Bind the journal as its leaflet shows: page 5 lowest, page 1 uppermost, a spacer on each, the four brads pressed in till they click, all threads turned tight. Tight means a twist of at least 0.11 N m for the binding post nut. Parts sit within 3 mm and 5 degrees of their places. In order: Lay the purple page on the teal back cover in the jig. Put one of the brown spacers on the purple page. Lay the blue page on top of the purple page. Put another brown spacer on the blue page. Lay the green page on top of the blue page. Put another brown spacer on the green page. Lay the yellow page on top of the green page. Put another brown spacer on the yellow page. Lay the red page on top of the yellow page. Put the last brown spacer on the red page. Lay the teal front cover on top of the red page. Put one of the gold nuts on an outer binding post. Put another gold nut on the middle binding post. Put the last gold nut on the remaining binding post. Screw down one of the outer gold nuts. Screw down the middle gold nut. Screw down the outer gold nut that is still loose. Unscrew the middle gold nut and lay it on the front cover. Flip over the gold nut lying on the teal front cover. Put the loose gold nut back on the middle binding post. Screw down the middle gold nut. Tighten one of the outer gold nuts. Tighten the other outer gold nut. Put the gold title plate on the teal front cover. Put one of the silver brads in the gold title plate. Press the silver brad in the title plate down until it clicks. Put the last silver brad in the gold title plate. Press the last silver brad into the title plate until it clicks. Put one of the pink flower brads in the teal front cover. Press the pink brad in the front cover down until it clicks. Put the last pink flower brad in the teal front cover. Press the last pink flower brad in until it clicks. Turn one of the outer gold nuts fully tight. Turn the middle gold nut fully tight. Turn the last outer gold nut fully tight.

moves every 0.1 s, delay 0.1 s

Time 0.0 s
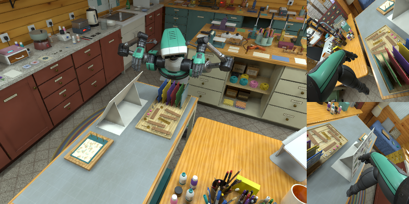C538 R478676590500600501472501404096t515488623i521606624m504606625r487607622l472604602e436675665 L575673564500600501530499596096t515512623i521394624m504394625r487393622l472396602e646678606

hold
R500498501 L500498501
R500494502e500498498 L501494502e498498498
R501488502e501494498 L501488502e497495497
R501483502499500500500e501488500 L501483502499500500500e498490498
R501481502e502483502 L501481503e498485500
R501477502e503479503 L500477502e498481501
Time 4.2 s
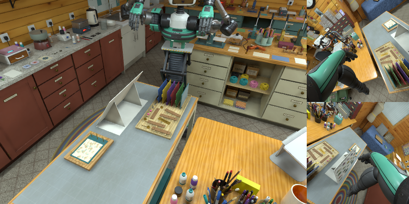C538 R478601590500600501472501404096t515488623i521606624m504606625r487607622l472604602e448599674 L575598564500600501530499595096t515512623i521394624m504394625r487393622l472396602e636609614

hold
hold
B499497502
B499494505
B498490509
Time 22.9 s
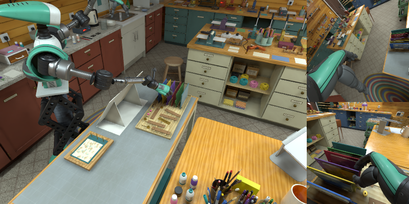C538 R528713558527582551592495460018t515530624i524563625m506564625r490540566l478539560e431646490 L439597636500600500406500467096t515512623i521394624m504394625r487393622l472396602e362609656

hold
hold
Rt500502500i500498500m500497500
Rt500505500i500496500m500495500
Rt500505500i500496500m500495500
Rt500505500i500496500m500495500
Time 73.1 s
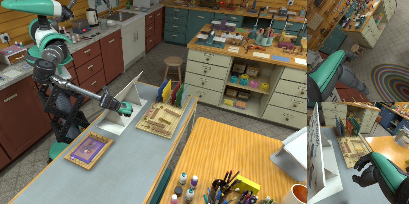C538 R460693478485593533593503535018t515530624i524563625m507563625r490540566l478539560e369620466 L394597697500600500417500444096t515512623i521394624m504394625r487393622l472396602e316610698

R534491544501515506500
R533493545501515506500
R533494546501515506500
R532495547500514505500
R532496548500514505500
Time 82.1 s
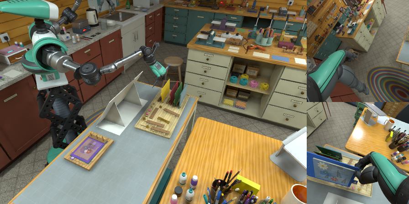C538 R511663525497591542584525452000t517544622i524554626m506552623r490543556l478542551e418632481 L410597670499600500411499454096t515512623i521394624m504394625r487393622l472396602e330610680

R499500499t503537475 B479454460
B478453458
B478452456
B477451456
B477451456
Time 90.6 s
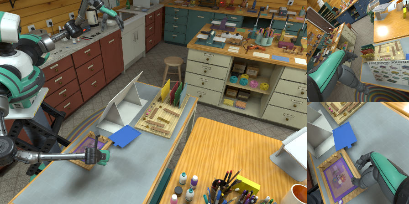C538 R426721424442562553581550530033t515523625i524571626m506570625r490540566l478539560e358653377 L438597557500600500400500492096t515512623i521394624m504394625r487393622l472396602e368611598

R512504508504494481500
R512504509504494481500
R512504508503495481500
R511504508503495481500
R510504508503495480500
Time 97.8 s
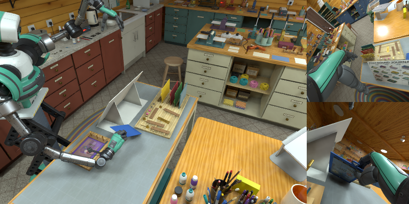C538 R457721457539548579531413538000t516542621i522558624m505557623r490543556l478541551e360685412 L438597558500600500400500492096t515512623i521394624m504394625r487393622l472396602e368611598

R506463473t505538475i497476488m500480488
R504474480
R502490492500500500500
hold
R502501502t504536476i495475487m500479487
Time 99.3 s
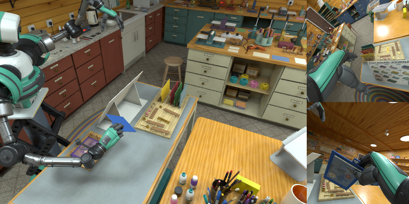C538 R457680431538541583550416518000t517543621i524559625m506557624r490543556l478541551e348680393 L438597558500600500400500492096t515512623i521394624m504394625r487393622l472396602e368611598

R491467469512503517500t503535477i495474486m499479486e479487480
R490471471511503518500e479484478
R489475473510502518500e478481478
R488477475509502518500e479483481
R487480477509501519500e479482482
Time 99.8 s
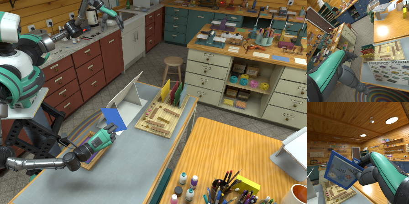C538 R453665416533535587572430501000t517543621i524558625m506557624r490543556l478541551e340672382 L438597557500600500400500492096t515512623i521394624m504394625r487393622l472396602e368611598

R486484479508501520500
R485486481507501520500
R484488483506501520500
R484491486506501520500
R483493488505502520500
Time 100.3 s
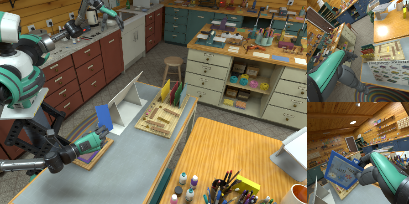C538 R444655403523533592592461491000t517543621i524558625m506557624r490543556l478541551e330660373 L438597557500600500400500492096t515512623i521394624m504394625r487393622l472396602e368611598

R483496489505502520500
R482498491504502520500
R481500492504502520500
R480501494503503521500e481489498
R480504495503503521500e480492500
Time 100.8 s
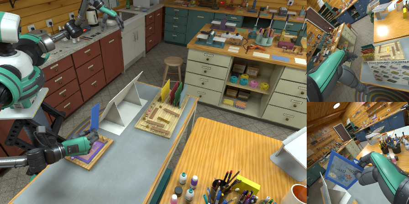C538 R434652397515532593599495486000t517543621i524558625m506557624r490543556l478541551e322650368 L438597558500600500400500492096t515512623i521394624m504394625r487393622l472396602e368611598

R480505497503504520500e481494501
R479508499503505520500t502535478e480501504
R479509501503505520500e481507506
R479511503503506520500e482511508
R479513504503506519500e483514509
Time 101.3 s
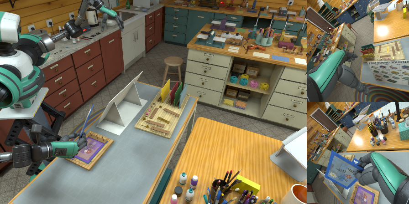C538 R422655395511532594593530479000t517543621i524558625m506557624r490543556l478541551e313647368 L438597558500600500400500492096t515512623i521394624m504394625r487393622l472396602e368611598

R478515506503507519500e482514510
R478517507503508519500e481516512
R478519510503509519500e480517514
R478521511503509518500e481517515
R478524513504509518500e479518517
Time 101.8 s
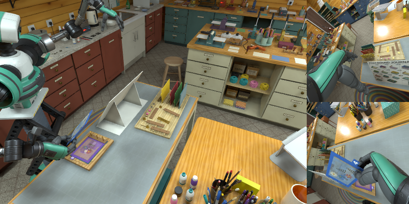C538 R411662397513531594575559470000t516542621i523558624m506557624r490543556l478541551e305652373 L438597557500600500400500492096t515512623i521394624m504394625r487393622l472396602e368610598

R479525514505510517500e479519519
R480527515505511516500e478519522
R480529517505512516500e477521525
R480530518506513515500e475516526
R480532520507513515500e475517529
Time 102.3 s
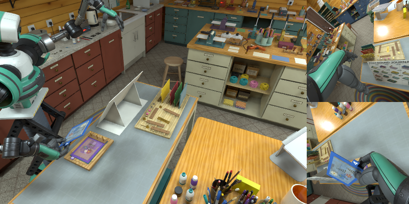C538 R400675403522529593549580464000t516542621i523558624m506556624r490543556l478541551e296661381 L438597557500600500400500492096t515512623i521394624m504394625r487393622l472396602e368610598

R481534520508513513500e475517533
R482536522508513513500e475514533
R482539522508514512500e474508533
R483541523509514511500e477513541
R484545523510514510500e479514545
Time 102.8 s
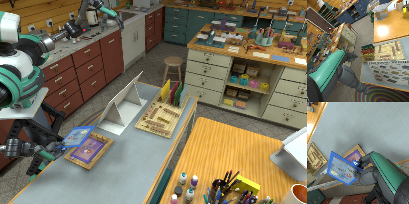C538 R390691413538523590520592468000t516542621i523557624m506556623r490543556l478541551e285668395 L438597558500600500400500492096t515512623i521394624m504394625r487393622l472396602e368611598

R485548525511514510500
R486552524510514509500e482499531
R488551522509513507500e485497524
R492535514506508505500
R497516506
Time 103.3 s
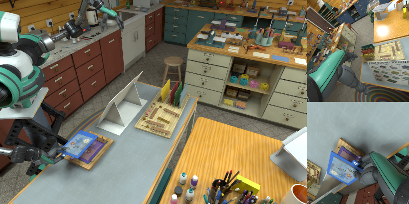C538 R383714423556515582500599483000t516542621i523557624m506556623r490543556l478541551e275671413 L438597558500600500400500492096t515512623i521394624m504394625r487393622l472396602e368610598

hold
hold
hold
hold
hold
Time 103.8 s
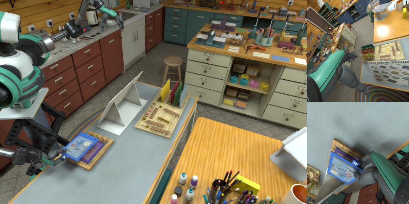C538 R382718424558514580497599485000t516542621i523557624m506556623r490543556l478541551e275671415 L438597557500600500400500492096t515512623i521394624m504394625r487393622l472396602e368611598

R502500502
hold
hold
hold
R513502514501501499500e504503497
R523505525502501498500e509508496
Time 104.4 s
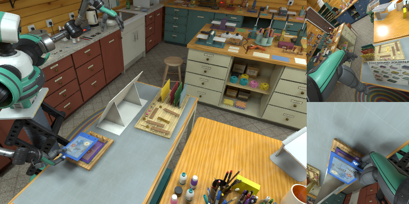C538 R382718424558514580497599485000t516542621i523557624m506556623r490543556l478541551e275671415 L438597558500600500400500492096t515512623i521394624m504394625r487393622l472396602e368611598

R524508527502501498500e511510497
R516509518
R508507510
hold
hold
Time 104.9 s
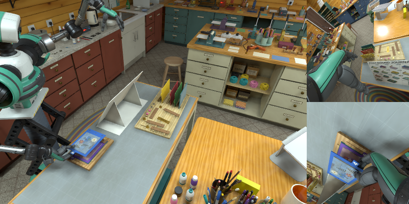C538 R390720433559511580499599487000t516542621i523557624m506556623r490543556l478541551e280676414 L438598558500600500400500492096t515512623i521394624m504394625r487393622l472396602e368611598

hold
hold
R502503502
R502505502500501499500
R502506503
R501506503500500500500
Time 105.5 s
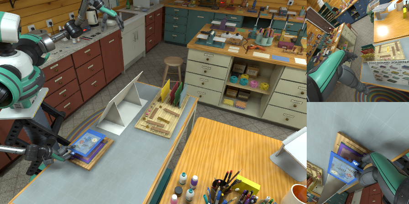C538 R390721433560510579500599487000t516542621i523557624m506556623r490543556l478541551e280676414 L438597558500600500400500492096t515512623i521394624m504394625r487393622l472396602e368611598

R502505503
R502505503
R501506502499500500500
R501507501499500501500
R500505501499500501500
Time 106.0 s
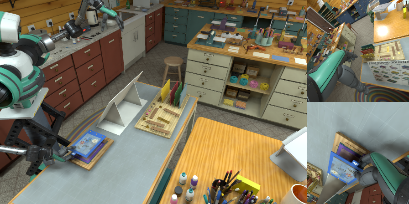C538 R390723433560510580500599487000t516542621i523557624m506556623r490543556l478541551e280677415 L438597557500600500400500492096t515512623i521394624m504394625r487393622l472396602e368611598

R501503502
hold
hold
hold
R502503503494500503500
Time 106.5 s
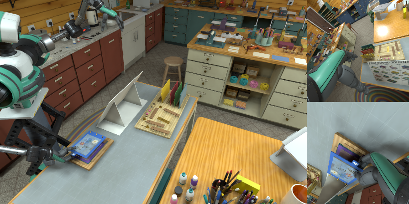C538 R390725433560511579499599486000t516542621i523557624m506556623r490543556l478541551e280677415 L438597558500600500400500492096t515512623i521394624m504394625r487393622l472396602e368611598

R503504505489500505500t501529484i496480490m499484490
R503503504491500505500t500510496i499493497m500494497
R502501503t500499500i499501500m499500500
R502499502i499502500m499501500
Rt500499500i499502500m499501500
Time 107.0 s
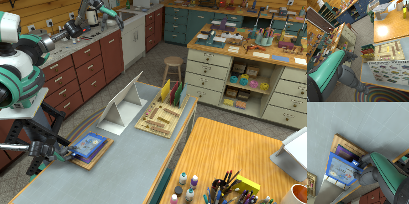C538 R390725434559523578494597476004t517540622i524559625m506557624r490543556l478541551e281677414 L438597558500600500400500492096t515512623i521394624m504394625r487393622l472396602e368611598

R501499502t499499500i500502500m500502500
R501501502499500501500
R500502501494500504500m500501499
R499504500489501508500
R499504500486502510500
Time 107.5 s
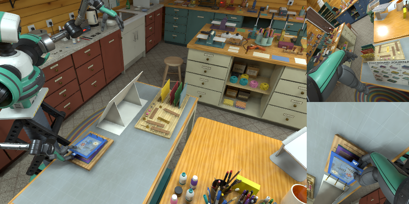C538 R390725434558528576491595472007t516538622i524562625m506560624r490543556l478541551e281677414 L438597558500600500400500492096t515512623i521394624m504394625r487393622l472396602e368611598

R500504500487502510500
R500502500491501507500
hold
hold
hold
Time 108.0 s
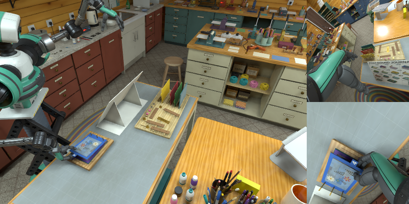C538 R389727433556546569480588458008t516538622i524562625m506560623r490543556l478541551e284679412 L438597558500600500400500492096t515512623i521394624m504394625r487393622l472396602e368611598

R495500494t500493501i500504500m500504501r500498503l500500502
R488496485t499492502i500505501m501505502r500499503l500499503
R483484478t499492502m501505502r500498506l501498506
R484473476499498499500r500499504
R492474476497493498500l500500503
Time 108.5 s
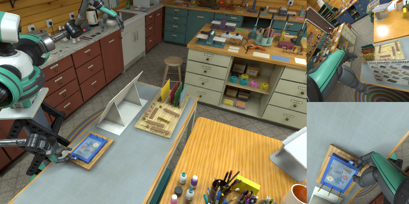C538 R385724427556546569480588458020t515531624i524566625m506565625r490542560l478540554e280675411 L438597558500600500400500492096t515512623i521394624m504394625r487393622l472396602e368611598

R502483476494487496500t500498500i500499500r500500502l500500502
R511493477492484495500t500499500r500500502e505489475
R514499478491483494500r500500502
R515501479490482494500r500500502l501500501
R514502479490482494500l501500501
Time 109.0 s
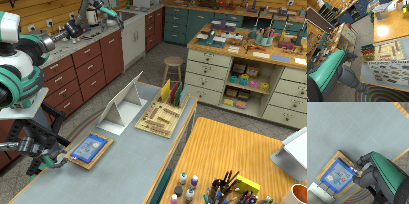C538 R386716413542550575499584445022t515528624i524566626m507566625r490541564l478539558e281669400 L438597557500600500400500492096t515512623i521394624m504394625r487393622l472396602e368611598

R514502480490482494500r500499501
R514502480491483494500r500499501
R515501480490483494500
R515501480490483494500
R515501481490483494500
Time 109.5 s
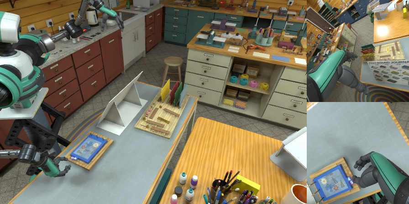C538 R392717403525559577526572436023t515528624i524565626m507566625r490540566l479539559e288667391 L438597558500600500400500492096t515512623i521394624m504394625r487393622l472396602e368611598

R514501481491483494500
R514501481490482494500
R514501480490482494500
R514502481490483494500
R513502481491483494500
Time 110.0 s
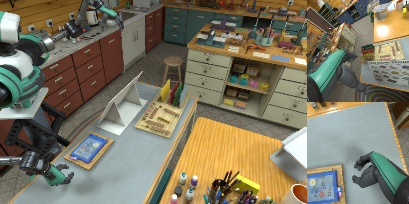C538 R398717392509570571553557438023t515528624i524565626m507566625r490540566l479539559e296664383 L438597558500600500400500492096t515512623i521394624m504394625r487393622l472396602e368611598

R513501481490483494500
R514501481490482494500e511493490
R514501482490482494500e511493490
R513501482491483494500
R513501481490483494500
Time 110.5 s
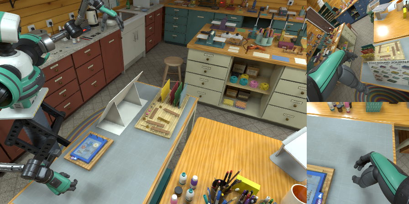C538 R404718381497580560576540450023t515528624i524565626m507566625r490540566l479539559e303661378 L438597558500600500400500492096t515512623i521394624m504394625r487393622l472396602e368611598

R513501481490483494500
R513501482490482494500
R513501482490482494500
R513501482490483494500
R513501481491483494500
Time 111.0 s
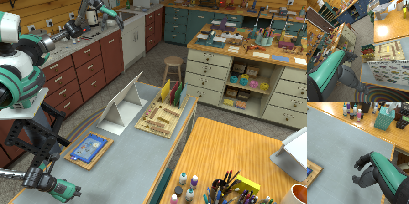C538 R410719371490590544592524470023t515528624i524565626m507566625r490540566l479539559e310659374 L438597558500600500400500492096t515512623i521394624m504394625r487393622l472396602e368611598

R512501481491483494500
R512501482490482494500
R512501482490482494500
R512501482490482494500
R511502481490483494500
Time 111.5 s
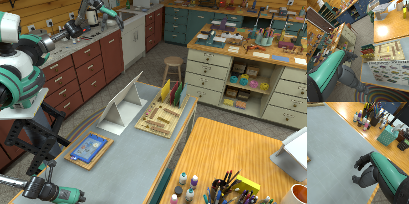C538 R416719360490596526599511497023t515528624i524565626m507566625r490540566l479539559e317657372 L438597558500600500400500492096t515512623i521394624m504394625r487393622l472396602e368611598

R511502482490483494500
R511501482490482494500
R512501482490482494500
R511501481490482494500
R510501483491484495500
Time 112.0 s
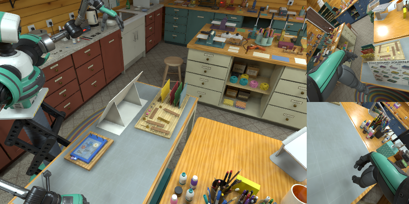C538 R421720349496600507596502526023t515528624i524565626m507566625r490540566l479539559e325657371 L438597558500600500400500492096t515512623i521394624m504394625r487393622l472396602e368611598

R507501490494489496500
R503501497
hold
hold
hold
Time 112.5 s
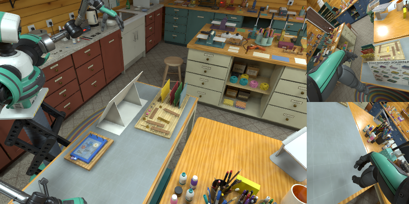C538 R424720345501600500592499538023t515528624i524565626m507566625r490540566l479539559e330657371 L438597558500600500400500492096t515512623i521394624m504394625r487393622l472396602e368611598

hold
B500500501
B501503509
B503508523
B505515541
B506521556
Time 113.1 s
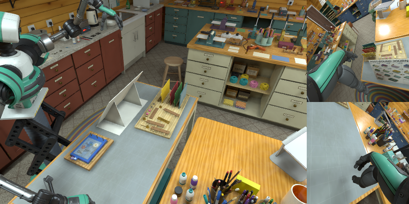C538 R430721350501600501591499542023t515528624i524565626m507566625r490540566l479539559e333658373 L435597563500600501401500488096t515512623i521394624m504394625r487393622l472396602e366611600

B508525566
B509527572
B509527573
R498500501 B508526570
B508523561
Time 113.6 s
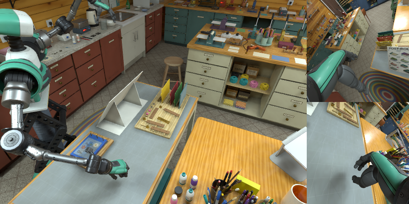C538 R463721395500600500578500562023t515528624i524565626m507566625r490540566l479539559e361658392 L418598603499600500406499465096t515512623i521394624m504394625r487393622l472396602e342611621

B506518549
R495499500 B504512534
B502506518
B503505514
B507507523
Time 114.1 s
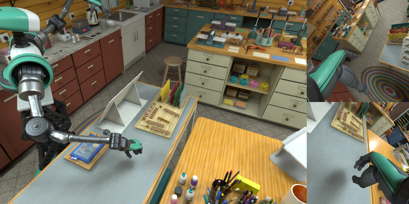C538 R474719421500600500570500572023t515528624i524565626m507566625r490540566l479539559e376658407 L403598623500600500412500453096t515512623i521394624m504394625r487393622l472396602e323611631

B513511541
B519514557
R503502505 B522517568
B523517572
B521515571
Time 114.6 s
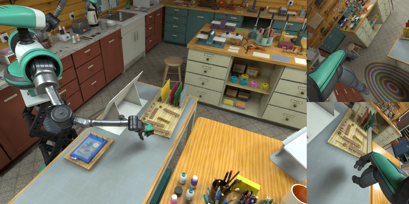C538 R489719453501600500559500581023t515528624i524565626m507566625r490540566l479539559e396658426 L389597641500600500419500441096t515512623i521394624m504394625r487393622l472396602e311610638

B518512566
B514510556
B510508542
B506505524
hold
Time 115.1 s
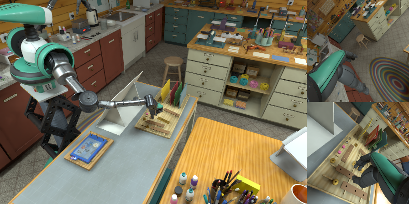C538 R503720503500600500539500592023t515528624i524565626m507566625r490540566l479539559e417658455 L365598665500600500434500425096t515512623i521394624m504394625r487393622l472396602e290610644

hold
hold
hold
R500501501
hold
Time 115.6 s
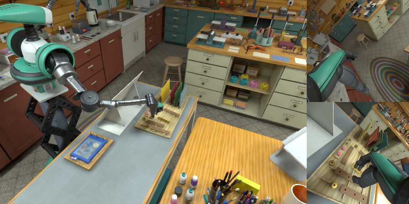C538 R503720503500600500539500592023t515528624i524565626m507566625r490540566l479539559e418658457 L364597664500600500435500424096t515512623i521394624m504394625r487393622l472396602e288610644

hold
hold
hold
R496480498499501498500t500497500i500503500m500502500
R491458498497502497500t500493500i500506500m500506500
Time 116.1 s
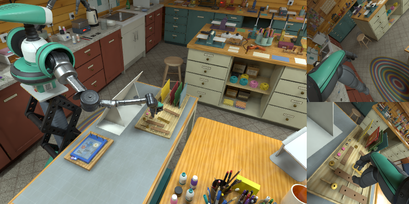C538 R503720504500600500539500592023t515528624i524566626m507566625r490540566l479539559e419658457 L364598665500600500435500424096t515512623i521394624m504394625r487393622l472396602e288610644

R488444499496501496500i500506500
R488444498495501496500
R489444496493500496500
R493451495491499496500
R501481495492497499500
